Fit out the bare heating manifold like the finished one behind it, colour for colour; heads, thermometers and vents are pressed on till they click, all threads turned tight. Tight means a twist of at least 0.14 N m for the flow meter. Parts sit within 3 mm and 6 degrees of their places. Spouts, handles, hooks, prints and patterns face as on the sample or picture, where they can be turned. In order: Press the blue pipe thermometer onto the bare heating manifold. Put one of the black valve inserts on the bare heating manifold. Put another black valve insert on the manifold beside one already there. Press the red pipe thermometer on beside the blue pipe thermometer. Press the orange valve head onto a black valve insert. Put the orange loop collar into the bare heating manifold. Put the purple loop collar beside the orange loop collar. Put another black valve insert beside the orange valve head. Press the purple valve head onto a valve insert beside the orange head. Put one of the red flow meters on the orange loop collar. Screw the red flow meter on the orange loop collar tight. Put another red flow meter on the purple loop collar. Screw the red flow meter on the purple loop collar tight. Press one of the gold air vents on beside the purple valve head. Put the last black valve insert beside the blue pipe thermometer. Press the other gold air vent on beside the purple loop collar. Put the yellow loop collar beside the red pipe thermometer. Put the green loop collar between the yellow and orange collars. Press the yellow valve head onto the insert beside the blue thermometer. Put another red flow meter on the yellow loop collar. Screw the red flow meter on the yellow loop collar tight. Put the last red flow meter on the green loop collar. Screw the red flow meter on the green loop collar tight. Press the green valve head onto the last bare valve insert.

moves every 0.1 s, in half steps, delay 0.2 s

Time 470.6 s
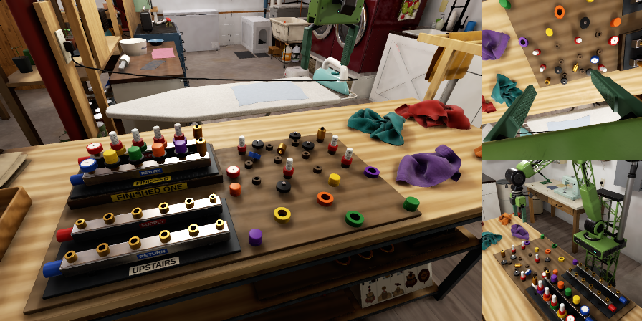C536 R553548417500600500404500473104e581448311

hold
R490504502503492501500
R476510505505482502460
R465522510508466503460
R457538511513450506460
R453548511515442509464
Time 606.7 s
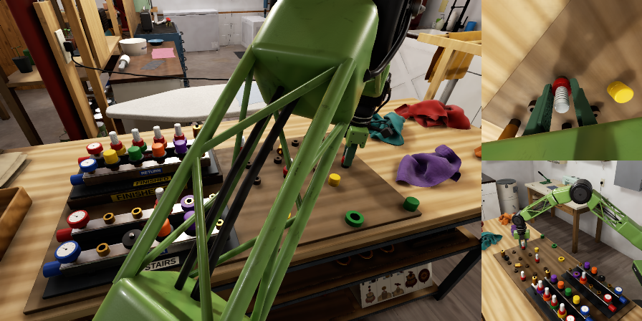C536 R583623412501600500475500403029e527507327

R500480500
R494462496
R465454484500490500500
R433458469500480500500
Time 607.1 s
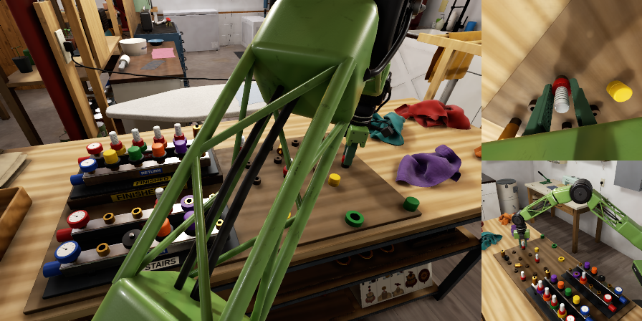C536 R583622412501600500475500403029e526506326

R410468459500472500500
R405480457499468503500
R402486456499468503500
R403486453498468501500
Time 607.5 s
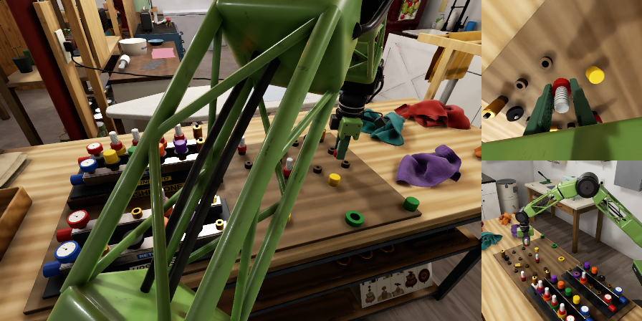C536 R571613406501600500488500401029e518494320

R401486454500466500500
R402488456499466503500
R404486455499468503500
R404486455498468501500
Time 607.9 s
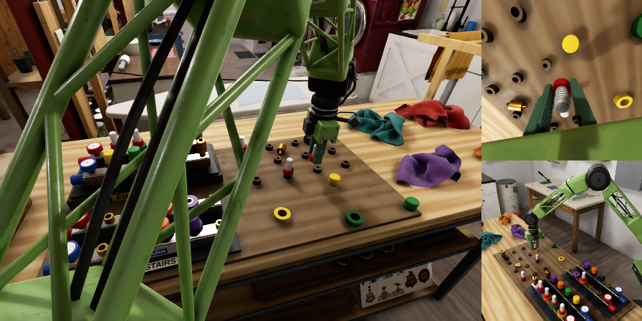C536 R550611397501600500513500401029e505482313

R401486454500468500500
R401488454499468503500
R404488455499466503500
R404488455498466501500
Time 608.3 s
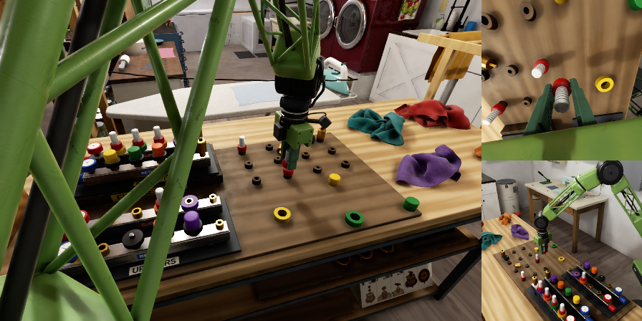C536 R529608387500600500537500407029e492471305

R404486455498468501500
R402486456499468503500
R402488456499468503500
R403488453500468500500
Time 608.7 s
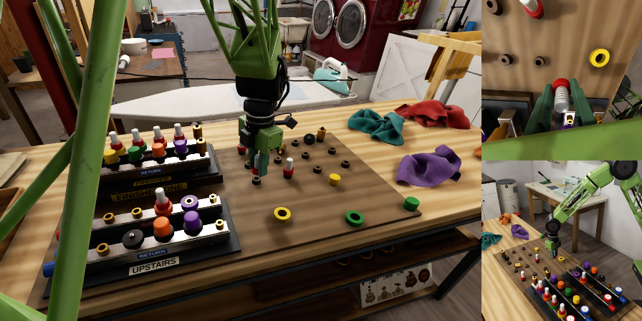C536 R508605377500600499559499419029e480463297

R403488453500468500500
R404488455499468503500
R407496456499470503500
R413504460498474501500
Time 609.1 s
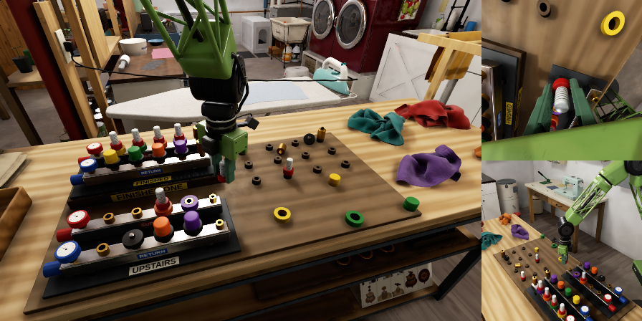C536 R487603367500600500577499436029e468457288

R441518472498484501500
R474530489
R495528498
R498514501
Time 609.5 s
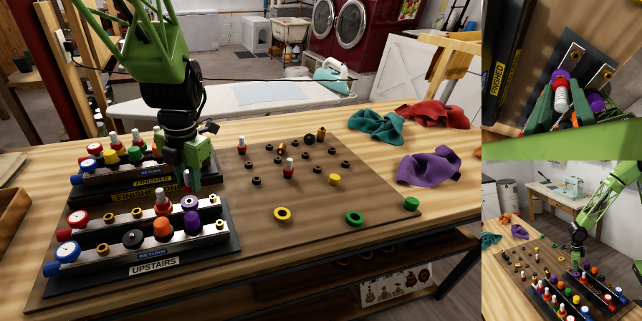C536 R469605358500600498587499451029e460454285

R500504500
R500504500
hold
hold
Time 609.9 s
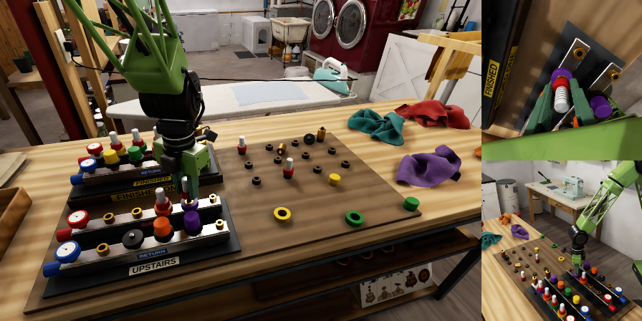C536 R468608358499600498587500451029e460455286

hold
hold
hold
R502500499
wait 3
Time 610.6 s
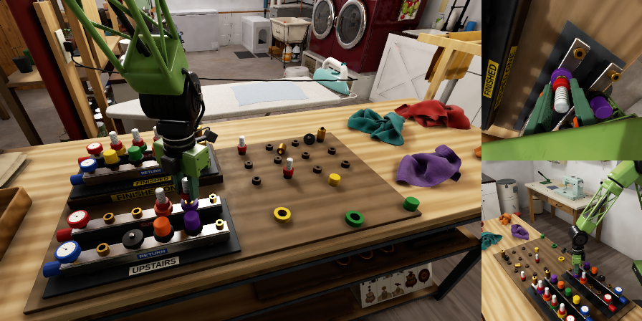C536 R469608358499600498587500451029e460455287

R503504501
R503510503
R501514502
R500514500
hold
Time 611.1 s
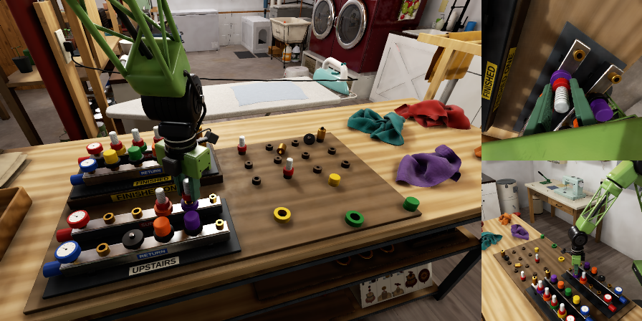C536 R469609358499600498587500451029e460455287

R502502499500506500500
R502502499500534500500
R502502499500566500500
R502502499500580500500
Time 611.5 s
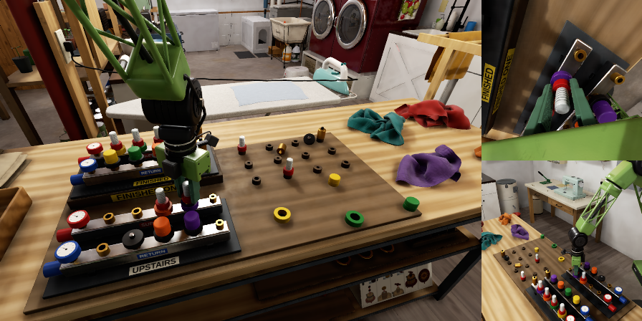C536 R469611358499600499585500447029e460456289

R502502499500584500500
R500502500500584500500
R500502500500584500500
R500502500500584500500
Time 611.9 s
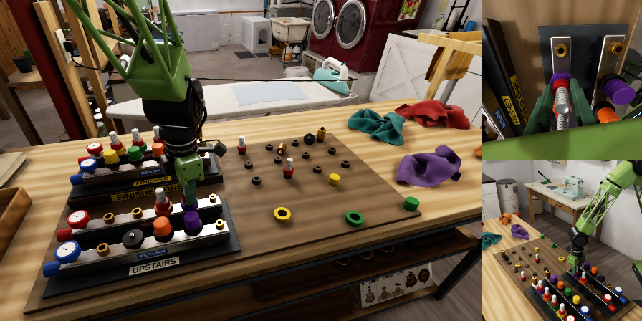C536 R469611358499600499541500409029e461456288

R501502502500584500500
R501502502500584500500
R501502502500582500500
R501502502499580498500
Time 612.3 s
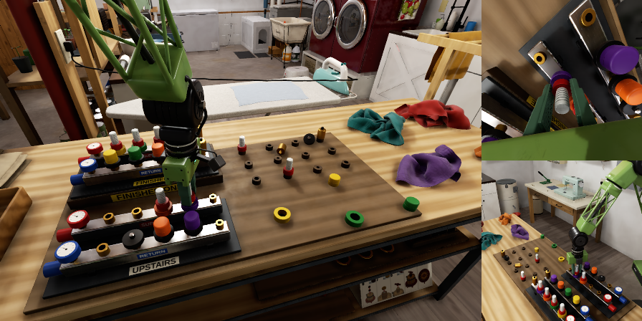C536 R469611358498600500481500402029e461456288

R501502502499580498500
R501502502500582500500
R501502502500582500500
R502502504499582498500
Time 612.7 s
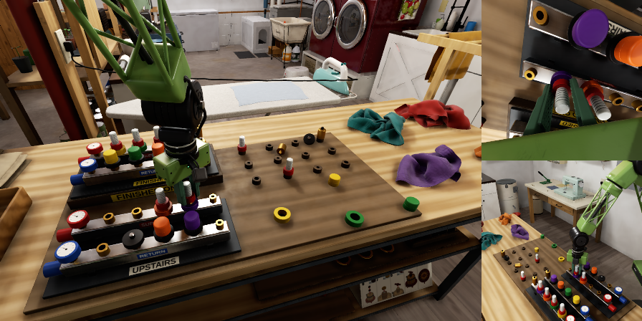C536 R469611358499600501429500430029e461456288

R502502504499582498500
R502502504500580500500
R502502504500580500500
R503502503499582498500
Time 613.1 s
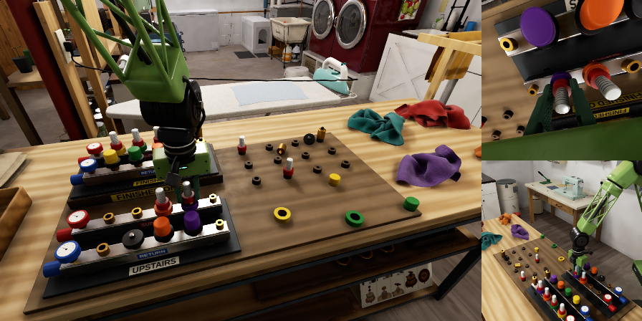C536 R469611358499600501402500482029e460456288

R503502503499582498500
R503502503499580498500
R503502503499580498500
R503502503499582498500
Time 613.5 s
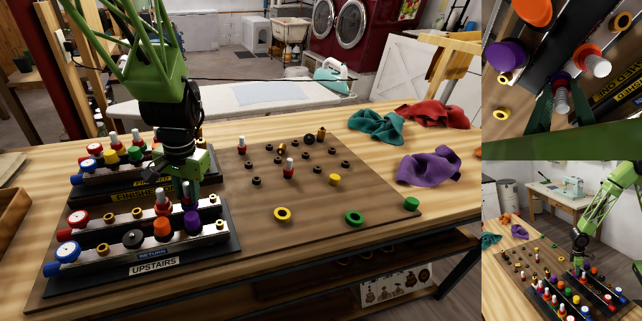C536 R469611358500600501409500541029e460456288

R503502503499582498500
R505502502499582498500
R505502502499580498500
R505502502499582498500
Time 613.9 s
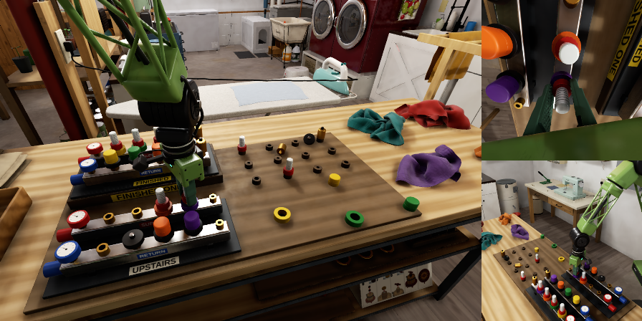C536 R468611358501600501447500585029e460456288

R504502500499582498500
R504502500499584498500
R504502500497584499500
R504502500497584499500
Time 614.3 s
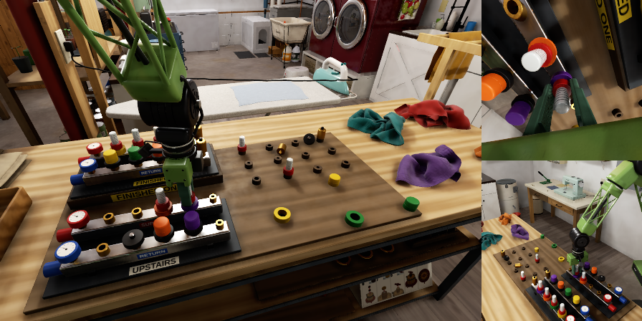C536 R468611358501600501505499600029e460456288

R504502500497584499500
R504502500497584499500
R504502498497584499500
R504502498498584501500
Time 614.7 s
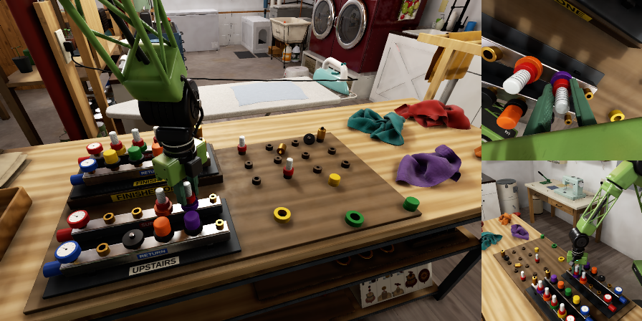C536 R468611358501600500562500578029e460456288

R504500498498584501500
R504500498498580501500
R504500498498554501500
hold
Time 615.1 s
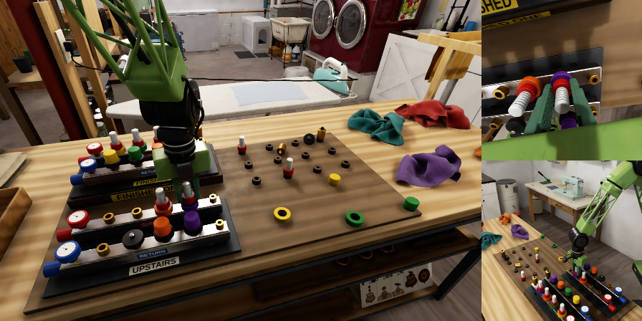C536 R469611358500600500596500528029e460456289

hold
hold
R500500500500500500500
hold
hold
hold
R500500500
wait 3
R500500500500500500510
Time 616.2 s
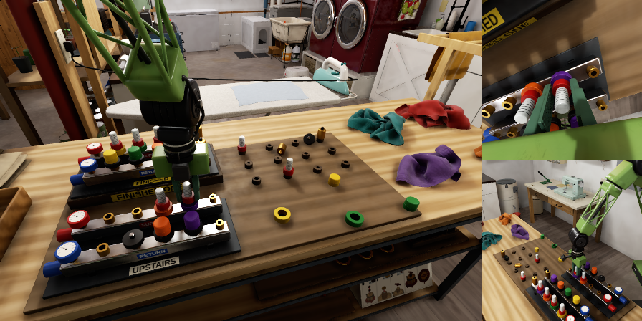C536 R469611358500600499599500512029e460456289

hold
hold
hold
R500500500500494500500
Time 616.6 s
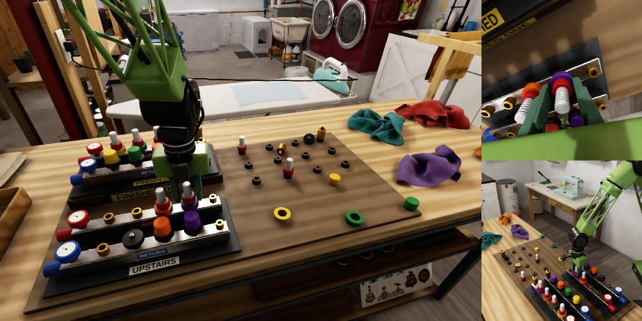C536 R469611358501600500599500512039e460456289

R500500500498466501500
R502500499498436501500
R502502499500422500500
R502500499500418500500
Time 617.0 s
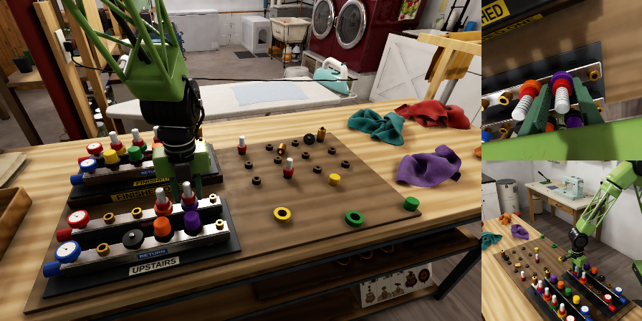C536 R469611358500600499596500529039e460456289

R500500500500418500500
R500500500500418500500
R500500500500418500500
R500500500500418500500
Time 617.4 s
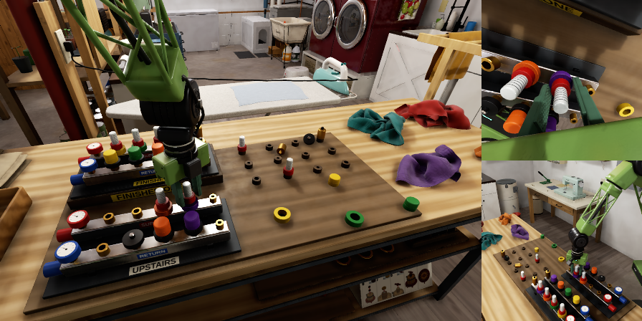C536 R469611358501600499562500579039e460456289

R500500500500418500500
R500500500500418500500
R501500502498418501500
R501500502498420501500
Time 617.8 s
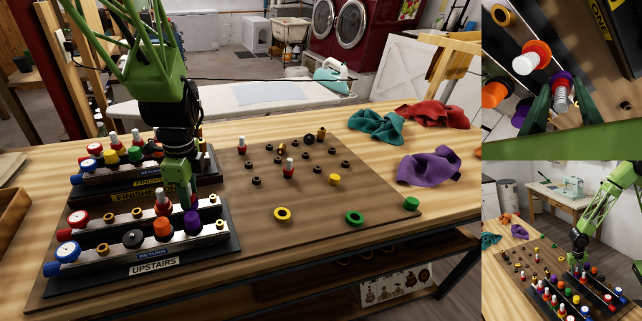C536 R469611358502600500505500600039e460456289

R500500500500420500500
R499500498501420502500
R500500500501420502500
R501500502500420500500
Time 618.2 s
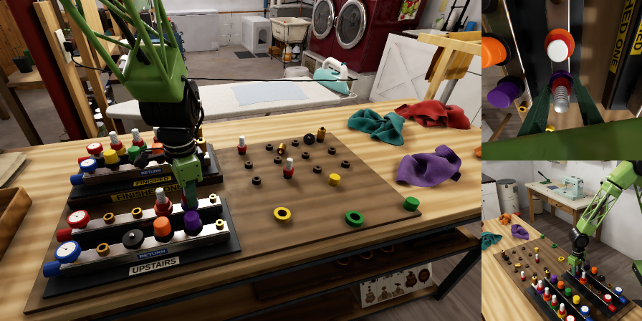C536 R469611358501600501447500585039e460456288

R500500500500422500500
R500500500500422500500
R500500500500420500500
R498500501500420500500
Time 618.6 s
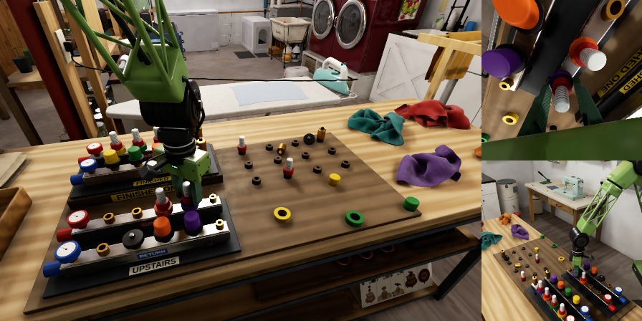C536 R469611358500600501409500541039e460456288

R498500501500422500500
R500500500500422500500
R500500500500420500500
R500500500500420500500
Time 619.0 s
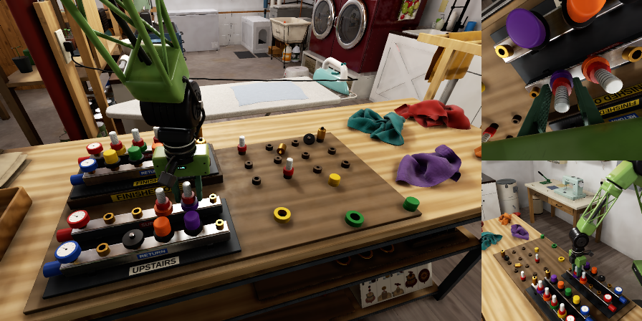C536 R469611358500600501403500475039e460456288

R500500500500420500500
R500500500500422500500
R500500500500422500500
R500500500500420500500
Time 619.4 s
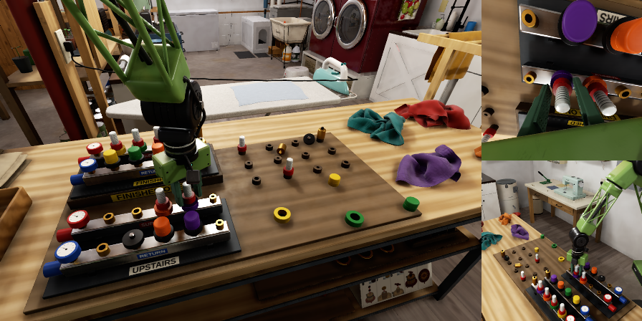C536 R469611358499600501434500425039e460456288

R500500500500418500500
R500500500500420500500
R500500500500442500500
hold
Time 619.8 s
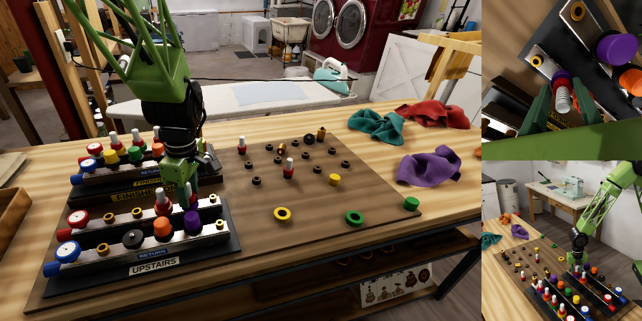C536 R469611358499600500481500402039e460456289

hold
R500500500500500500480
hold
hold
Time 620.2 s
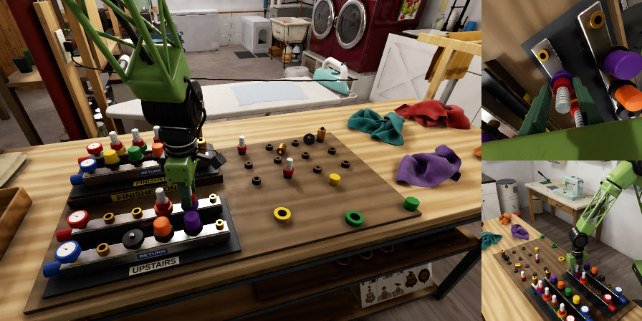C536 R469611358499600500499500400039e460456289

hold
hold
R501498502500524500500
R501498502500558500500
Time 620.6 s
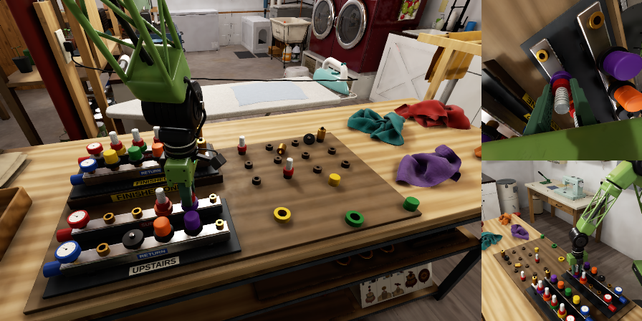C536 R469611358499600500499500400029e460456289

R501498502500578500500
R501498502500582500500
R501498502500582500500
R501498502500582500500
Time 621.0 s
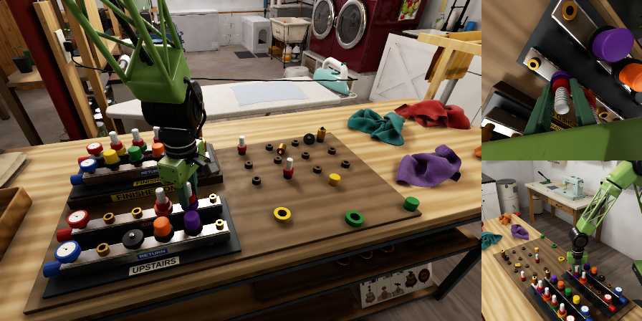C536 R469611358499600500458500409029e460456289

R501498502500582500500
R502498504500580500500
R502498504500580500500
R502498504500582500500
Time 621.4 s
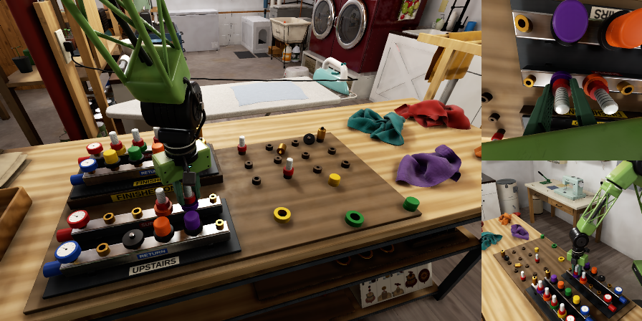C536 R469611358499600501414500449029e460456288

R502498504500582500500
R502498504500580500500
R502498504500580500500
R502498504500582500500
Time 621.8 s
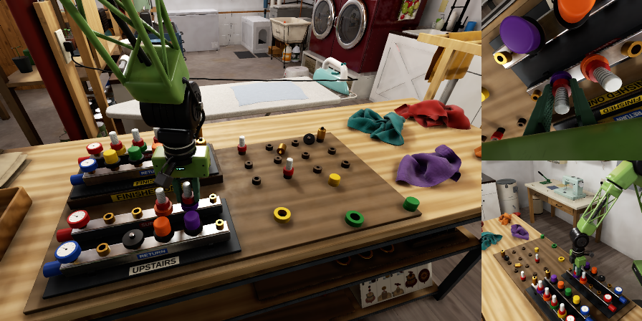C536 R469611358500600501401500513029e460456288

R502498504499582498500
R503498503499582498500
R503498503500582500500
R503498503499580498500
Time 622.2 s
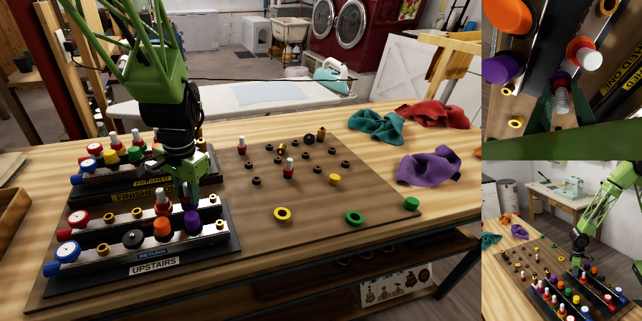C536 R469611358500600501420500561029e460456288

R503498503499580498500
R503498501499582498500
R503498501499582498500
R503498501499584498500
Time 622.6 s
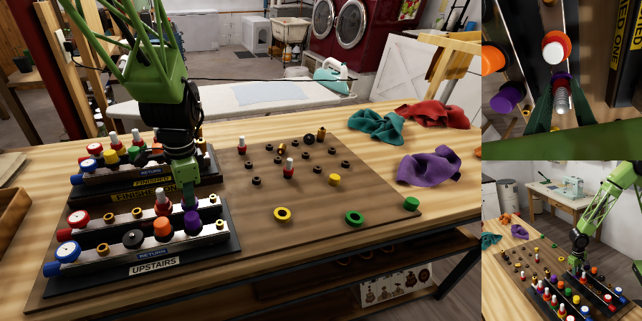C536 R469612358501600501468500595029e460456289

R503498501499584498500
R503498501499584498500
R503498501499584498500
R503498501499584498500
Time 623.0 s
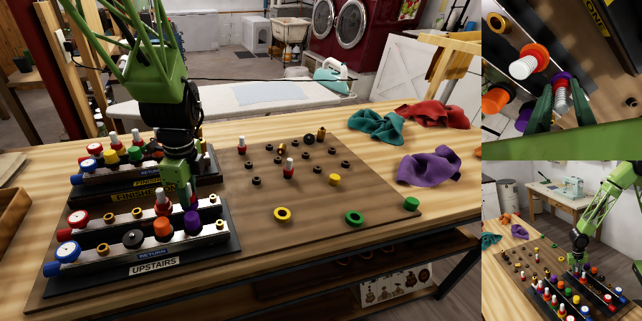C536 R469612358501600500528500596029e460456289

R503498501498584501500
R503498501498584501500
R503498501497584499500
R502498499498584501500
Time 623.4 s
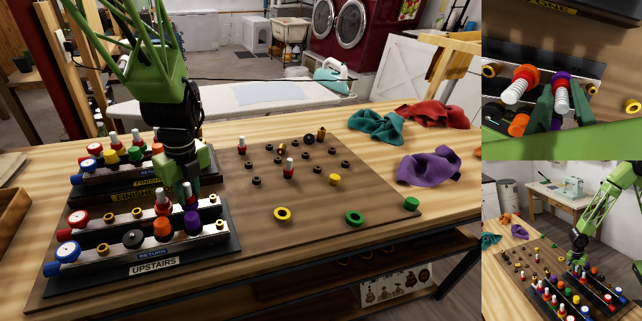C536 R469612358501600500579500562029e460456289

R502498499500568500510
R502498499500536500500
hold
R500500500498502501500
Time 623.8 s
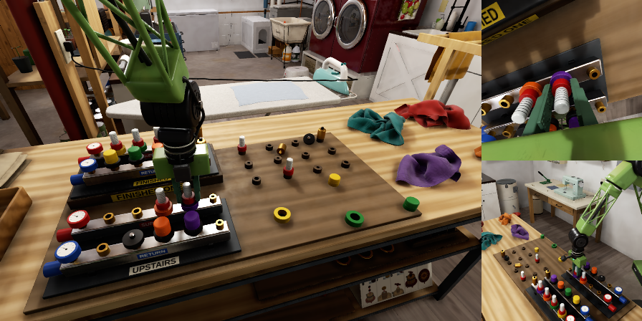C536 R469612358500600499599500514035e460456289

R498500501498486501500
R500500500500452500500
R500500500500426500500
R500500500500418500500
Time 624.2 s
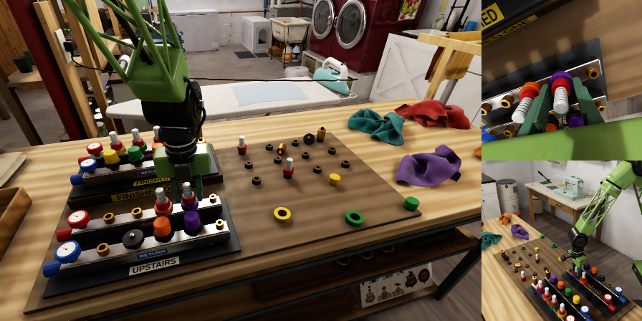C536 R469611358500600498598500521039e460456289

R501500502500418500500
R500500500500418500500
R500500500500418500500
R500500500500418500500
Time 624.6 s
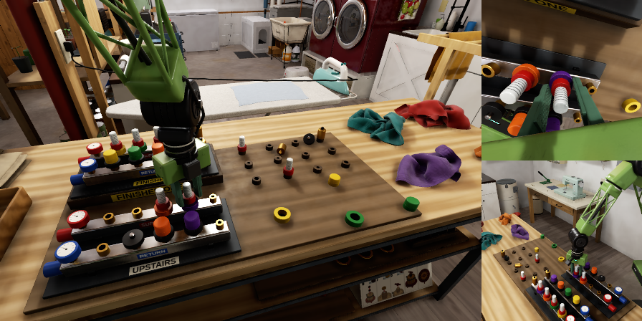C536 R469611358501600499569500573039e460456289

R500500500501418502500
R500500500500418500500
R500500500500418500500
R498500501500420500500
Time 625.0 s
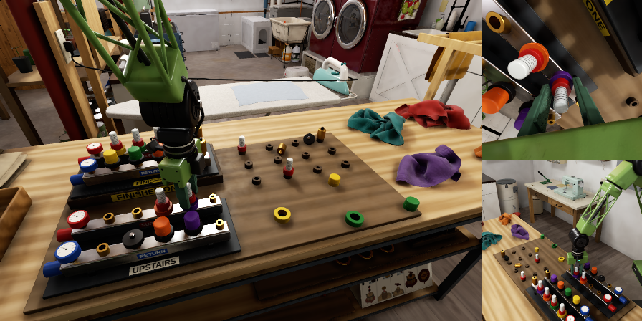C536 R469612358501600500514500599039e460456289

R501500502500420500500
R501500502500420500500
R500500500500420500500
R500500500500422500500
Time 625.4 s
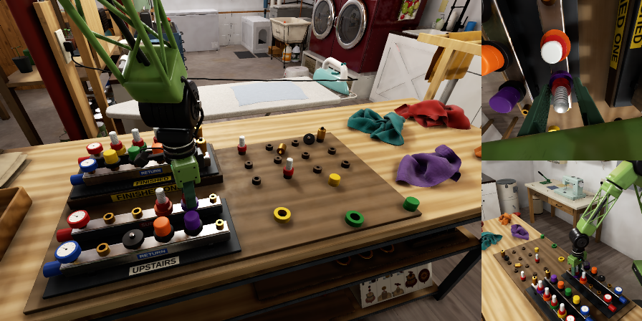C536 R469611358501600501455500589039e460456289

R500498500500422500500
R500500500498420501500
R500500500498420501500
R500500500500420500500
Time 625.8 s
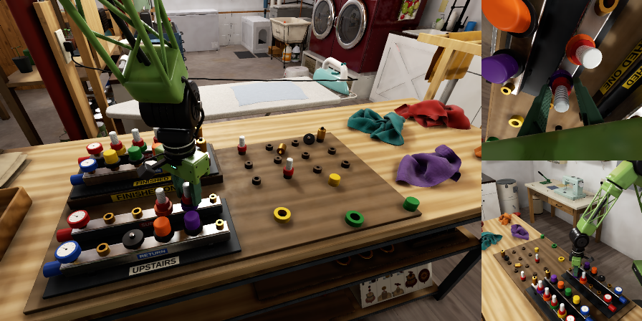C536 R469611358501600501413500549039e460456288

R500500500500422500500
R500500500500422500500
R500500500500420500500
R499500498501420502500
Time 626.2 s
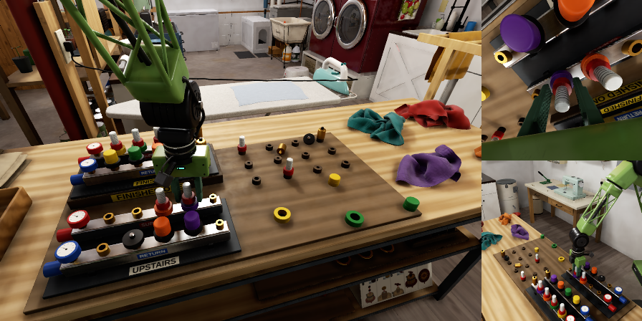C536 R469611358500600501400500491039e460456288

R498500501500422500500
R500500500500422500500
R500500500500420500500
R500500500500420500500
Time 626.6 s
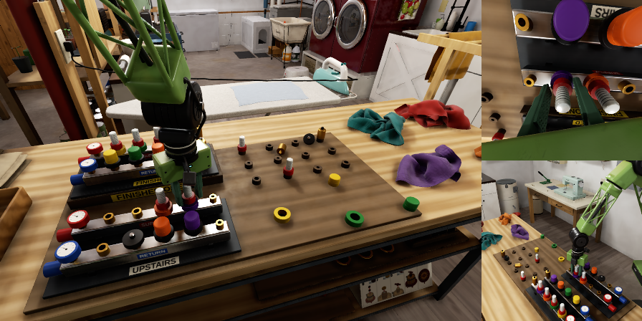C536 R469611358499600501422500437039e460456288

R500500500500420500500
R500500500500418500500
R500500500500426500500
R500500500500456500500
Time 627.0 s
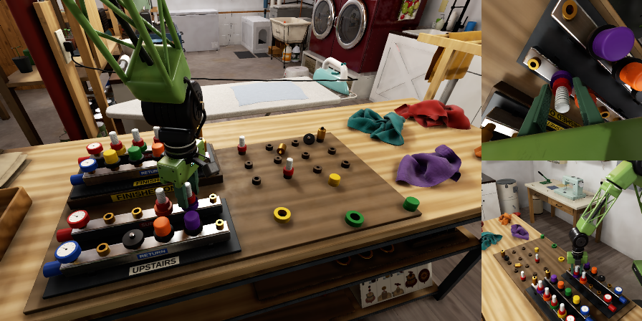C536 R469611358499600500480500402039e461456289

hold
R500500500500498500500
hold
R500500500500500500480
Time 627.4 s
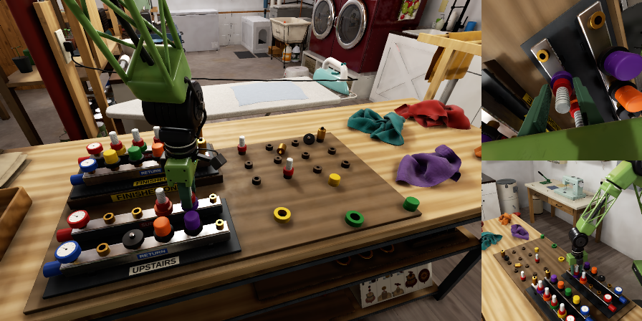C536 R469611358499600500499500400039e461456289

hold
hold
hold
hold
